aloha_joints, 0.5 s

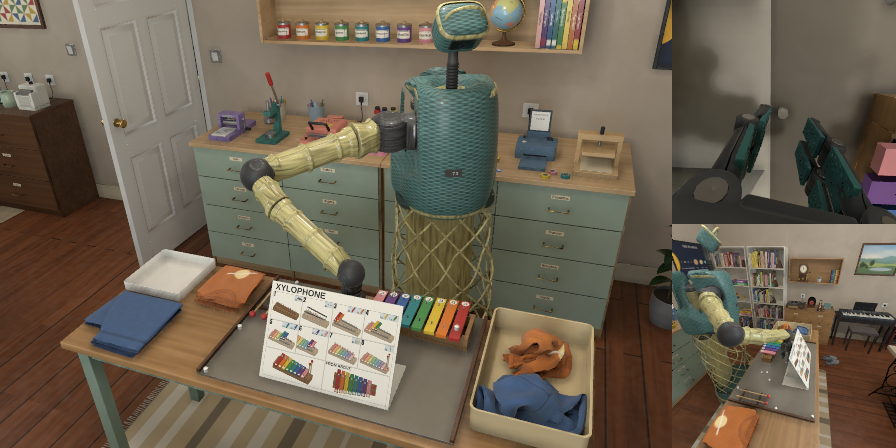R joints 81 64 70 111 76 67 -5, 609 -355 77, 0 0 -100, -83 55 0, 41. Torso joints 784. Base. Camera 2045 -275 1266, -87 -7 -48, -6 100 -5
[1.420, 1.109, 1.223, 1.941, 1.326, 1.163, -0.090, 0.37, 0.784, 0.000, 0.000, 0.000]

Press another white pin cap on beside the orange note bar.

[1.406, 1.109, 1.210, 1.922, 1.311, 1.137, -0.098, 0.37, 0.785, 0.000, 0.000, 0.000]
